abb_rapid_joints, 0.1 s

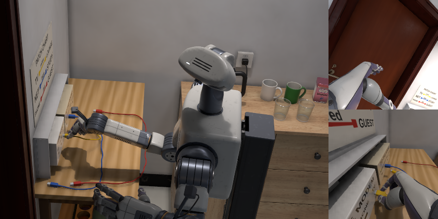R joints 13 14 -4 97 -23 -74 104, 614 -368 92, 63 8 -78, 10 -100 -2, 1, tips 15 36 124, 16 59 126, 7 45 63, -10 43 57, -22 42 51. L joints -1 39 92 135 114 -93 61, 248 391 536, 53 -82 -24, -84 -45 -32, 96, tips 15 12 123, 21 -106 124, 4 -106 125, -13 -107 122, -28 -104 102. Torso joints 790. Camera 79 1331 1421, 7 -83 -55, -99 -13 8
T_ROB_R: MoveAbsJ [12.8,14.2,-4.2,96.9,-22.6,-74.2,103.5], vmax, fine, tool0;
T_ROB_R: g_MoveTo 1.1;
T_ROB_R: Set_thumb [14.7,35.9,123.8];
T_ROB_R: Set_index [15.6,59.0,125.5];
T_ROB_R: Set_middle [6.6,45.0,62.9];
T_ROB_R: Set_ring [-9.9,42.8,56.6];
T_ROB_R: Set_little [-22.1,42.0,51.5];
T_ROB_L: MoveAbsJ [-1.0,39.1,92.1,134.6,114.0,-92.9,61.0], vmax, fine, tool0;
T_ROB_L: g_MoveTo 96.0;
T_ROB_L: Set_thumb [15.0,12.0,123.1];
T_ROB_L: Set_index [21.1,-105.7,124.2];
T_ROB_L: Set_middle [4.0,-106.2,125.3];
T_ROB_L: Set_ring [-12.6,-106.9,121.5];
T_ROB_L: Set_little [-28.2,-104.4,102.2];
Set_torso [789.9];

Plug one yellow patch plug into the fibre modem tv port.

T_ROB_R: MoveAbsJ [14.2,13.3,-5.0,95.0,-23.3,-73.7,103.9], vmax, fine, tool0;
T_ROB_R: g_MoveTo 0.5;
T_ROB_R: Set_thumb [21.5,70.8,106.1];
T_ROB_R: Set_index [23.7,23.9,105.5];
T_ROB_R: Set_middle [6.5,44.5,63.0];
T_ROB_R: Set_ring [-9.9,42.8,55.5];
T_ROB_R: Set_little [-21.1,41.1,51.2];
T_ROB_L: MoveAbsJ [-1.0,39.0,91.5,134.4,113.5,-92.7,60.7], vmax, fine, tool0;
T_ROB_L: Set_index [21.1,-105.6,124.2];
